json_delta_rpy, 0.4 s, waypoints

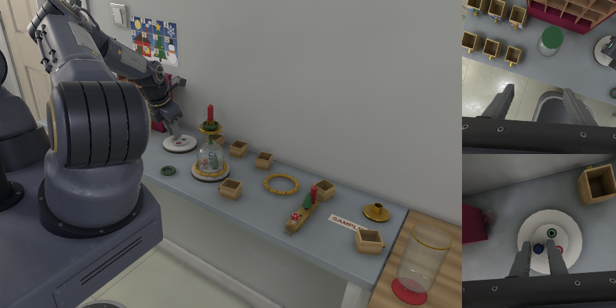R 542 145 44, 34 -5 -94, -14 -99 0, 23. L 369 345 258, 26 6 -96, 23 -97 0, 72. Base. Camera -190 -594 556, 71 50 -50, 59 -81 3

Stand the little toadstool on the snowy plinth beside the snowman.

{"right": {"position": {"x": -17.4, "y": -17.7, "z": 46.1}, "rotation": {"roll": -0.2, "pitch": 0.1, "yaw": 0.3}}, "left": {"position": {"x": -0.1, "y": 0.0, "z": 0.1}, "rotation": {"roll": -0.1, "pitch": 0.0, "yaw": 0.3}}, "base": {"forward": 0.3, "left": -0.4, "turn_left": 0.0}}
